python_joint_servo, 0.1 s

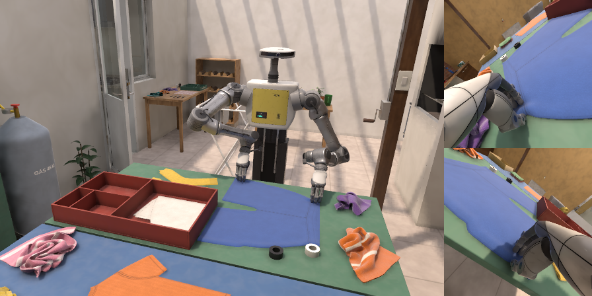R joints 72 33 -104 133 -159 97 -55, 393 -84 816, 8 0 -100, 100 -1 8, 16, tips 17 37 132, 25 68 134, 7 72 135, -11 67 131. L joints -2 33 -19 125 9 -72 34, 515 311 817, 9 -1 -100, -100 0 -9, 20, tips 16 -33 133, 24 -68 135, 6 -70 135, -11 -65 131. Torso joints 751. Base. Camera 2003 248 1595, -90 -26 -34, -28 96 2
right.servo_j([1.258, 0.574, -1.820, 2.322, -2.777, 1.697, -0.966])
right.gripper.move(0.016)
right.move_thumb(0.017, 0.037, 0.132)
right.move_index(0.025, 0.068, 0.134)
right.move_middle(0.007, 0.072, 0.135)
right.move_ring(-0.011, 0.067, 0.131)
left.servo_j([-0.043, 0.579, -0.334, 2.190, 0.161, -1.262, 0.588])
left.gripper.move(0.020)
left.move_thumb(0.016, -0.033, 0.133)
left.move_index(0.024, -0.068, 0.135)
left.move_middle(0.006, -0.070, 0.135)
left.move_ring(-0.011, -0.065, 0.131)
torso.move(0.751)
base.move(0.000, 0.000, 0.000)

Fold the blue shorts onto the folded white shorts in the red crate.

right.servo_j([1.258, 0.573, -1.820, 2.322, -2.777, 1.699, -0.966])
right.gripper.move(0.000)
right.move_thumb(0.018, 0.052, 0.128)
right.move_index(0.024, 0.060, 0.132)
right.move_middle(0.007, 0.067, 0.133)
left.servo_j([-0.044, 0.578, -0.334, 2.187, 0.158, -1.257, 0.587])
left.gripper.move(0.000)
left.move_thumb(0.017, -0.049, 0.129)
left.move_index(0.023, -0.059, 0.132)
left.move_middle(0.006, -0.064, 0.134)
